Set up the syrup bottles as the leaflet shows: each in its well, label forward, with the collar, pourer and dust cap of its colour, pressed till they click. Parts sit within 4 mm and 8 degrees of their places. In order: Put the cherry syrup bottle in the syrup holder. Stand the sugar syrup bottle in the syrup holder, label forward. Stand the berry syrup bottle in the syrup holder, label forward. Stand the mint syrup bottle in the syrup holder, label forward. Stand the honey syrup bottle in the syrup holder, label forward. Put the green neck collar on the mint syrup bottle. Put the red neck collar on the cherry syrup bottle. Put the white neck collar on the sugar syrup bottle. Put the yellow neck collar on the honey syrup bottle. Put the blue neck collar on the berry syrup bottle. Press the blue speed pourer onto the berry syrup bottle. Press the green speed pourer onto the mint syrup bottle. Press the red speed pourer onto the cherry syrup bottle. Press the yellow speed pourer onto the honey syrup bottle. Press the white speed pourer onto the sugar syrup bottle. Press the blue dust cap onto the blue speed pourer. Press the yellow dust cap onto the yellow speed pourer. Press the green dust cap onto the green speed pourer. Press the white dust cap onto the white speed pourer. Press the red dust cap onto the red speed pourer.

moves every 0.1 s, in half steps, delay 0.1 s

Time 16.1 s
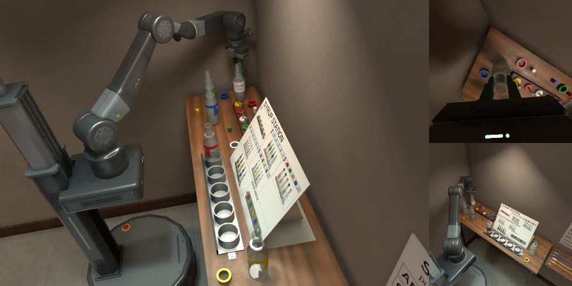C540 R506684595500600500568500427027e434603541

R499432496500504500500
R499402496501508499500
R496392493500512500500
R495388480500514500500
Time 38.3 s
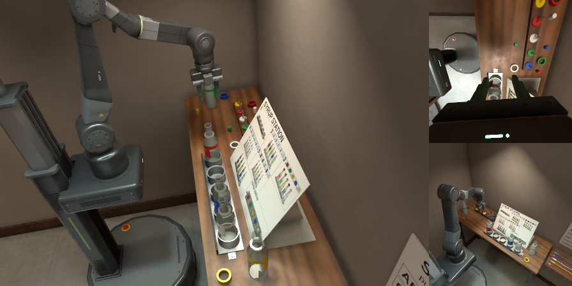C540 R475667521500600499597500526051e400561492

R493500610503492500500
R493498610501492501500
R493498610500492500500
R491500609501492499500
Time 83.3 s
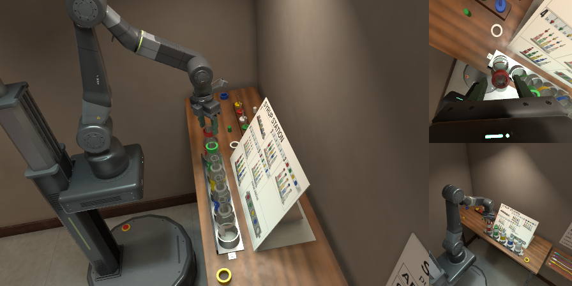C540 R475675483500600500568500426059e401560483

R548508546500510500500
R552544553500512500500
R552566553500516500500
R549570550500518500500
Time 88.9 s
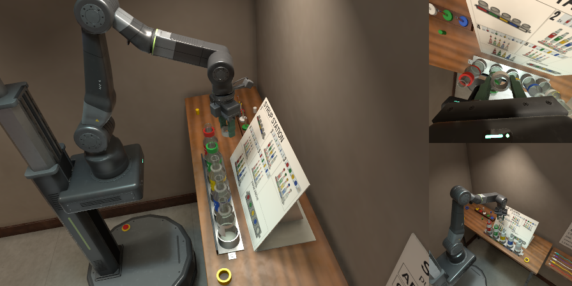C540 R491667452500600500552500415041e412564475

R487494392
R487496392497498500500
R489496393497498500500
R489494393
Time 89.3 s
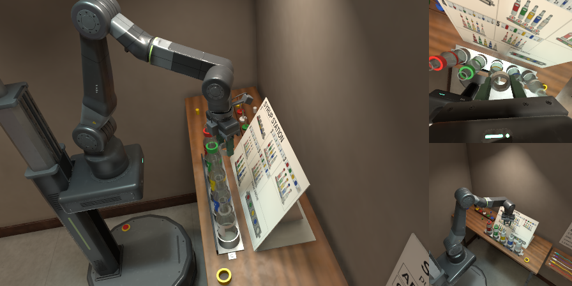C540 R489666432500600500553500415041e414565467

R487494392500498500500
R487496392
R489500393
R490504398497498500500
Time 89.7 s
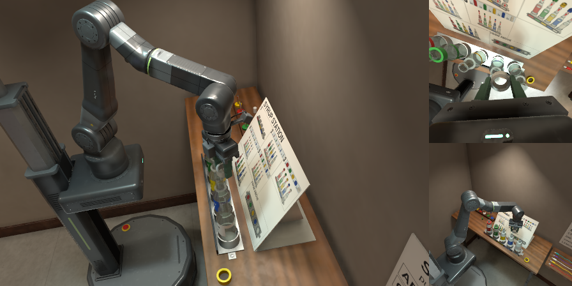C540 R487666408500600501554501416041e418568457

R489510417
R491516440
R494512470
hold
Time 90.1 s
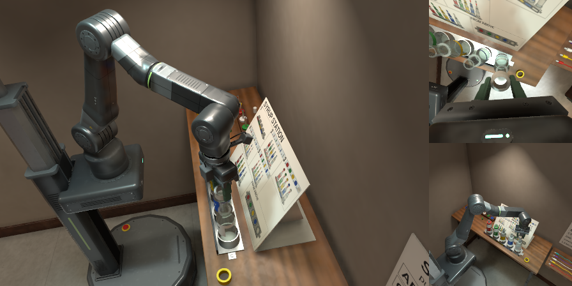C540 R485669394500600500555500416041e421572450

hold
hold
R499498501
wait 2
R498498504
hold
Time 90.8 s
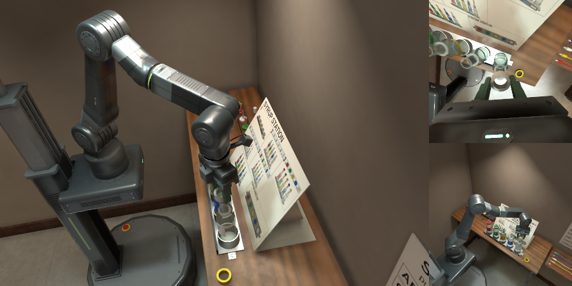C540 R485669395500600500555500416041e421571450

hold
hold
R497506503
R497512503
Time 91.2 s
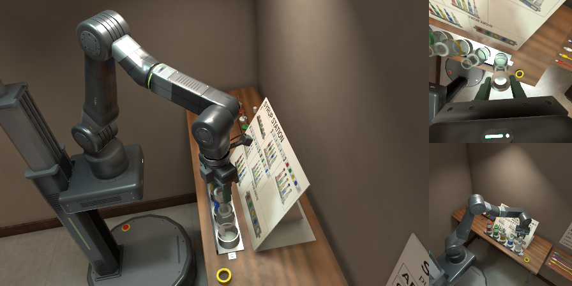C540 R485670395500600500555500416041e421572450

R499518501
R499522501
R497530503
R497536503
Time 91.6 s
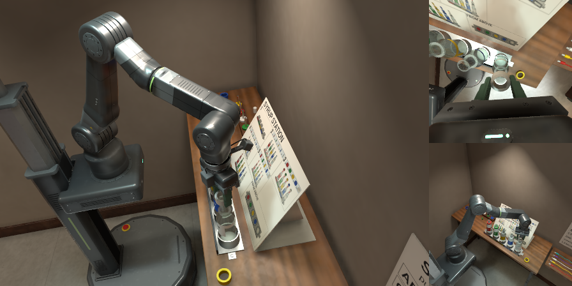C540 R485675395500600500555500416041e423573449

R499536501
R499534501
R496528501
R497518500
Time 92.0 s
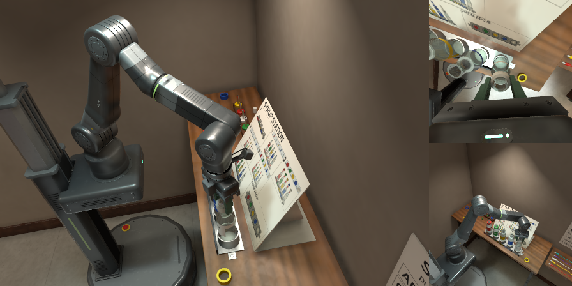C540 R485682395500600500555500416041e426575447

R499508501
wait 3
R497498503500500500519
hold
hold
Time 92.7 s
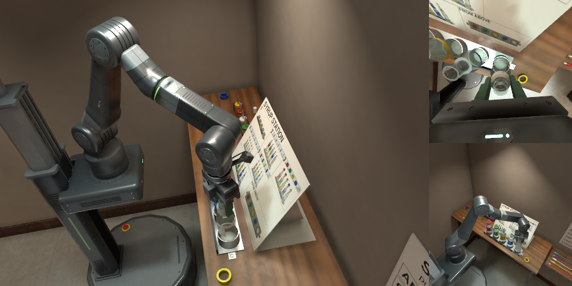C540 R485683395500600500555500416041e426575447

hold
hold
hold
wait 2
R499472501
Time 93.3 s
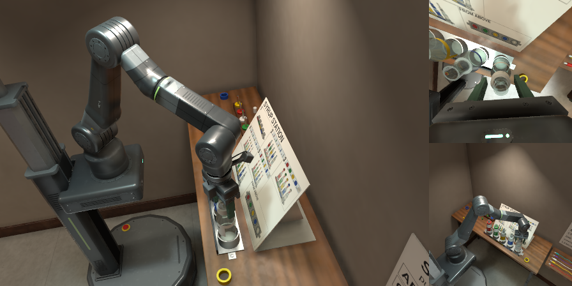C540 R485683395500600500555500416060e426575447

R497444497500500500505
R494430479500498500500
R490436457500496500500
R489462429500492500500
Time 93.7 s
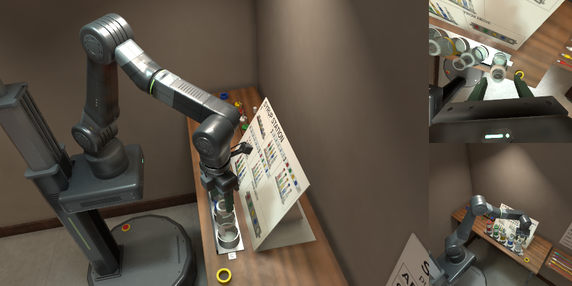C540 R485671390500600500556500417060e422573447

R487494412500490500500
R485524407500488500500
R486544417500486500500
R488566437499486499500
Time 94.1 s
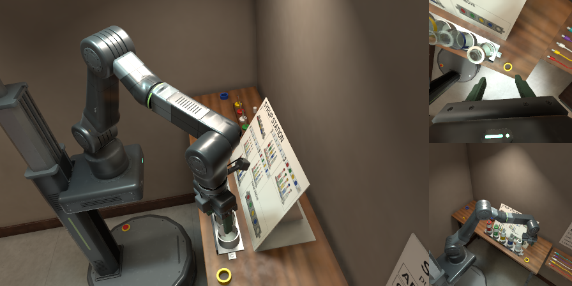C540 R482676369500600501564501423065e426580435

R492584456499486499500
R495596474499486499500
R496598487499488501500
R497598497499490501500
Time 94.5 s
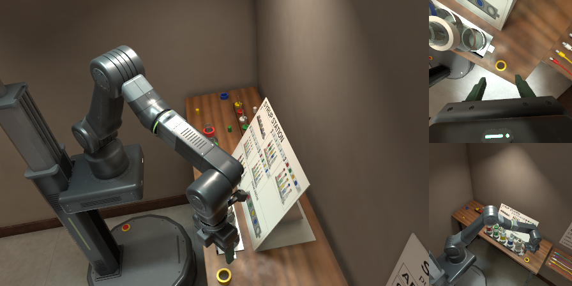C540 R481694364500600501571501429065e432588427

R499596501499490499500
R497582503499492499500
R499560501
R499530501
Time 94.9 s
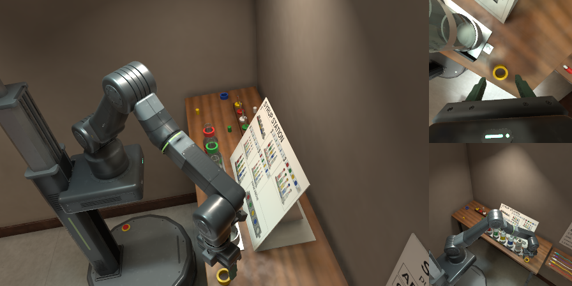C540 R481712364500600500574500433065e437596423

hold
hold
hold
R497518503
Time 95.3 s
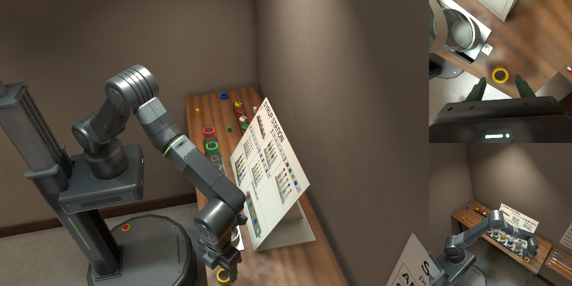C540 R481713364500600500574500433065e437597422

R498538504
R498544504
R497534503
R497518503
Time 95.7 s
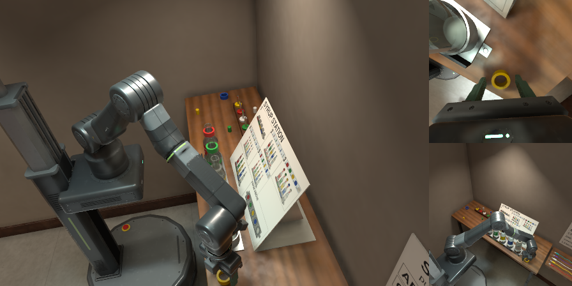C540 R481721364500600500574500433065e440601420

hold
R499498501
R499496501500500500460
R499498501500500500460
R499498501500500500460
hold
